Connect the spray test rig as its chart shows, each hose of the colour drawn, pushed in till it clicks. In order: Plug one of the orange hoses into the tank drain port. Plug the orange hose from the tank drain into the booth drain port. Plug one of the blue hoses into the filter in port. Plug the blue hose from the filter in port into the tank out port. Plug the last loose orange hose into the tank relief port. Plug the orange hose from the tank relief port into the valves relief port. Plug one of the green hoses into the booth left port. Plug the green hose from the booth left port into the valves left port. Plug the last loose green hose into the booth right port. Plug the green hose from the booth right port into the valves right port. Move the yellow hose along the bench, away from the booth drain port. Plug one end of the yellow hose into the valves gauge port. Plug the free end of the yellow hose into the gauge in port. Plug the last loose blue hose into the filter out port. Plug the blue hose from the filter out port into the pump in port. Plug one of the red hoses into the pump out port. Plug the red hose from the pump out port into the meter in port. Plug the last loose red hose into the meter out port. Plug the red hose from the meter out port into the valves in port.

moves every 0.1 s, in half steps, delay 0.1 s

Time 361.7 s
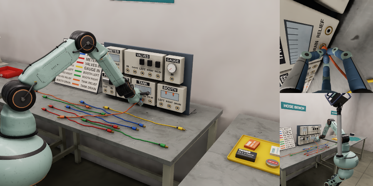C520 R503671681535556575455580461005t500492645i509506646m488507646e434570605

R513498522
R512498524
R510496520
Rt500502499i493494497
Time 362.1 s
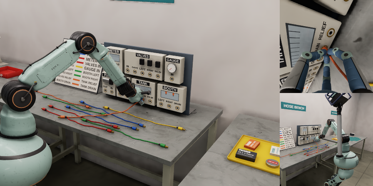C520 R504671682535557574454580461006t500494645i509507646m489509646e434571606

R506500515
R505504514
R499506504
R492504494
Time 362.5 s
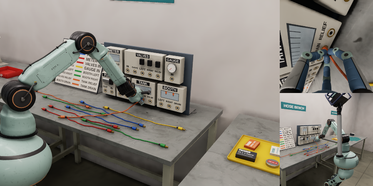C520 R504671682535557575455580461005t500493645i509506646m489507646e434571606

R494502495i492496497m506496498
Rm505499498
Ri492498496
hold
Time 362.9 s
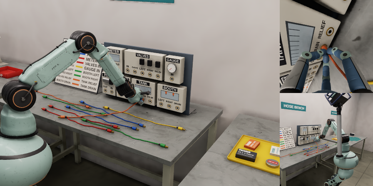C520 R503671682535556575455580461004t500492646i509504647m489505646e434570605

Ri494498497m503500499
Rt500501499i498499499m501500499
Rt500499500i501501500m499501500
Rt500497500i503502500m497502500
R498498499t500495500i504503500m496503500
R495490494t500488501i509507500m492506501
R489478484500504503500t500490501i507505500m495504501
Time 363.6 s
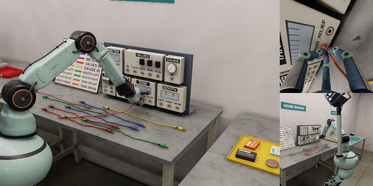C520 R503670681535556575455580461015t500486646i514507647m485508646e434569605

R482466471502516511500i504504500
R475460461503530522500i501501500
R468464456505546534500
R464472455506558542500
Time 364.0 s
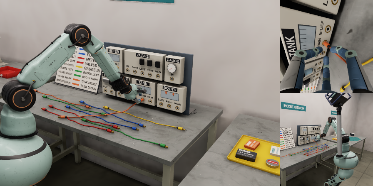C520 R498663673541560568436573475025t500479647i518510647m482510646e426558601

R454482458508560546500
R445490463508562549500
R436498472508562552500
R430504480508560552500
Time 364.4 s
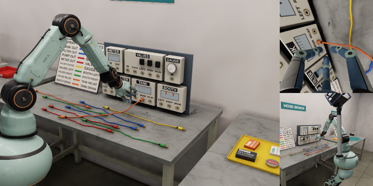C520 R486661664545572553412544516025t500479647i518510647m482510646e415548599

R429508481510562550500
R426510482509564547500
R423510482499566544500
R422508484491568541500
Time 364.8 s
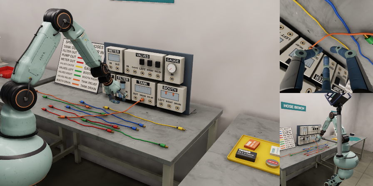C520 R470663660539584537420511559025t500479647i518510647m482510646e407543598

R421510485498568536500
R421510485507570533500
R421510482507570530500
R425508483500566530500
